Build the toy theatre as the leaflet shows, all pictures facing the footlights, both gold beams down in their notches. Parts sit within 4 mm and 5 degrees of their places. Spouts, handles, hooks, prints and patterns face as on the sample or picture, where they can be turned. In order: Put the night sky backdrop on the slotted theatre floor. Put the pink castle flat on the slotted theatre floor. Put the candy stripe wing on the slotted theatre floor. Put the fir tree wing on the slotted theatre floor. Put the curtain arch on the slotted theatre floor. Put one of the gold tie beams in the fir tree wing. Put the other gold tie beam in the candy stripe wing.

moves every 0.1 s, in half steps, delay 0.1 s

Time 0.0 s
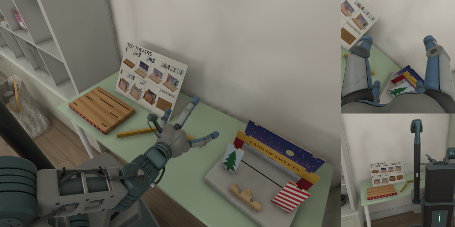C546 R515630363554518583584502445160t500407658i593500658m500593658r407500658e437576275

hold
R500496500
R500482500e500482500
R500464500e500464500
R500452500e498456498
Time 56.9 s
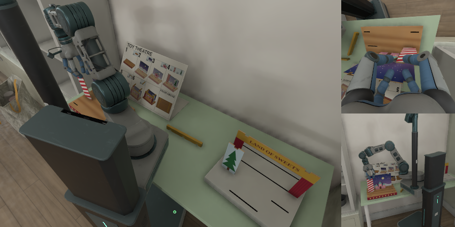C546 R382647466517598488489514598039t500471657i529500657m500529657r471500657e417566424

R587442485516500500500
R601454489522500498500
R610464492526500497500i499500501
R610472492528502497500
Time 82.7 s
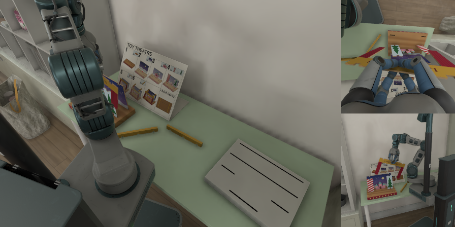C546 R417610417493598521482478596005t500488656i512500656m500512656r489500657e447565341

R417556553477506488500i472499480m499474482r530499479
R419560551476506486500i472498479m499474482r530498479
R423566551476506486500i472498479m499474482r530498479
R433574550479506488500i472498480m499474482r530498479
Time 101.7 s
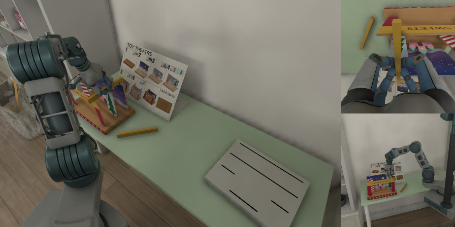C546 R419649434523593528487475596020t500480656i519500656m500519657r481500657e419565351

R509506511
R507504509
R502504504
R495504494
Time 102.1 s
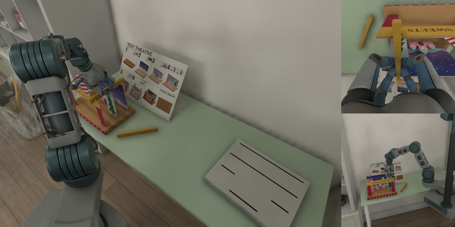C546 R421651436523593528487475596020t500480656i519500656m500519657r481500657e420565353

R491504487
R493502491498500502500
R498502498496500502500
R504504504494500503500
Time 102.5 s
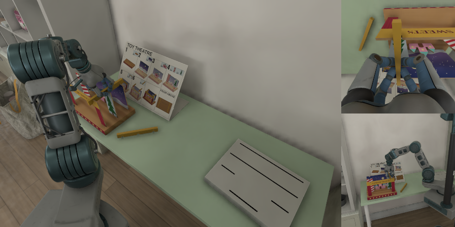C546 R419651434523593528487475596020t500480656i519500656m500519657r482500657e420565352

R504504504496500504500
R504504504496500504500
R504504504
Rt500506497i491499496r511499494
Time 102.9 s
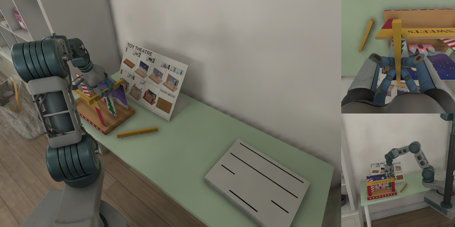C546 R420652435521595525487478597020t500480656i519500656m500519657r481500657e421566354

R500502500i491499496r512499494
Ri491499496r511499494
Ri491499496r511499495
Rt500504498i493499497m500492496r509499496
Rt500501499i498500499m500497499r503500499
Rt500499500i501500500m500501500r499500500
Rt500497500i503500500m500503500r497500500
Rt500496500i505500500m500505500r496500500
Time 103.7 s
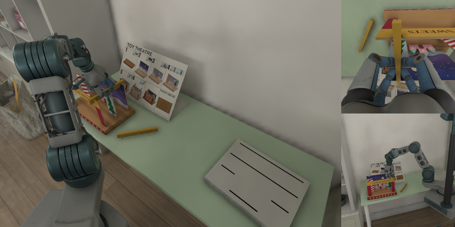C546 R420653435520595524487478597022t500479656i520500657m500521657r480500657e421566354

hold
Rr498500500
Rt500499501i502500501m500502500r496500500
R500498500t500498501i502500501m500502500
R500488500
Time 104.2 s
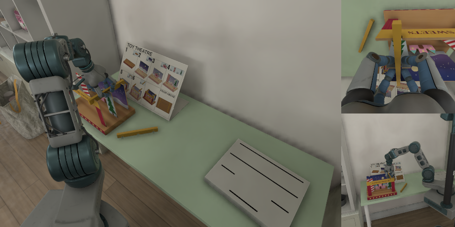C546 R420653435520595524487478597031t500475657i525500657m500525657r475500657e421566354

R500472500i502500500
R505450493500502500500t500499500
R512438483502506500500
R534458460506514501500
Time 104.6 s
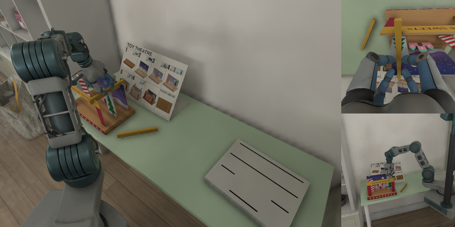C546 R421645434520595524488478597034t500474657i527500657m500527657r473500657e421565352

R556490440508520501500
R568522436506526501500
R566544444504530502500
R562564459502530500500
